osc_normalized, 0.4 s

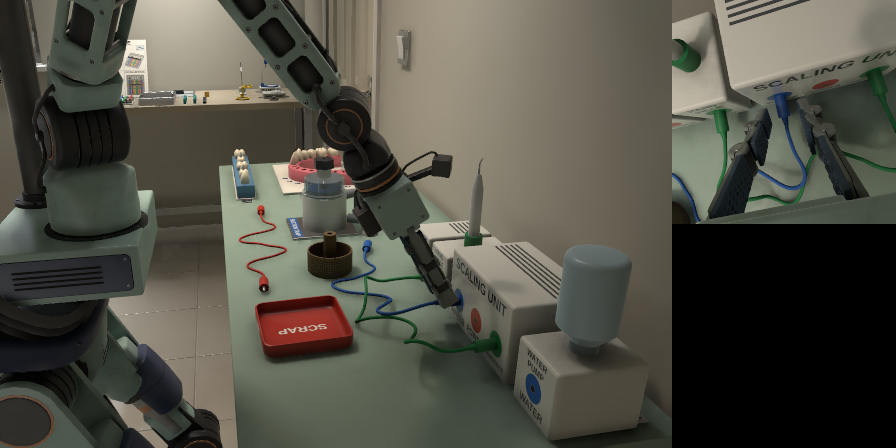R 514 -197 68, 49 0 -87, 0 -100 0, 36. Base. Camera 222 -914 450, 18 92 -35, 98 -20 0

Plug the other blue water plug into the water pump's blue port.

[-0.051, 0.158, 0.135, -0.027, 0.042, 0.162, 0.48, 0.000, 0.000, 0.000]
